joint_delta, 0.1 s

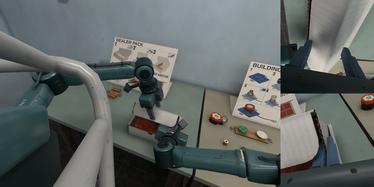R joints 96 30 -116 123 -164 87 116, 519 -97 875, 92 -4 -39, -6 -100 -5, 2. L joints 101 19 -89 84 99 -79 -26, 512 -2 937, 13 -25 -96, 99 -1 14, 60. Torso joints 272. Base. Camera 75 -97 1387, 72 27 -63, 38 -92 4

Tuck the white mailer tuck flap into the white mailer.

R501499502498508498496498 L493494497489494507495499 B500500500
